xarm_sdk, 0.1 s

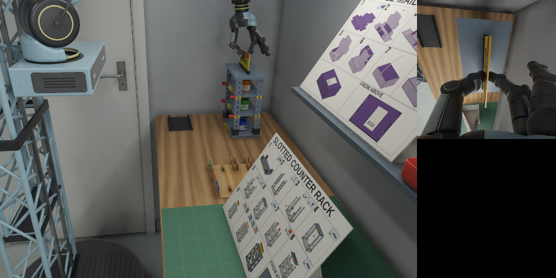R 745 415 1159, 14 -6 -99, 99 0 14, 0, tips 0 -11 175, 30 95 177, 0 8 178, -30 95 176. Base. Camera 349 -1068 1509, 15 88 -45, 99 -15 3
arm.set_servo_cartesian([744.7, 415.0, 1159.1, 172.2, 3.2, 89.6])
arm.set_gripper_position(0)
arm.move_thumb(0.0, -11.2, 174.8)
arm.move_index(30.3, 94.5, 176.7)
arm.move_middle(0.0, 8.2, 177.6)
arm.move_ring(-30.3, 94.7, 176.1)
base.move(0.0, 0.0, 0.0)

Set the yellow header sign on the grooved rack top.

arm.set_servo_cartesian([744.9, 412.9, 1157.8, 172.3, 1.1, 89.6])
arm.move_thumb(0.0, 9.6, 163.7)
arm.move_index(30.3, 94.4, 176.7)
arm.move_middle(0.0, -25.4, 157.1)
arm.move_ring(-30.3, 94.3, 176.3)
base.move(0.2, 0.0, 0.0)
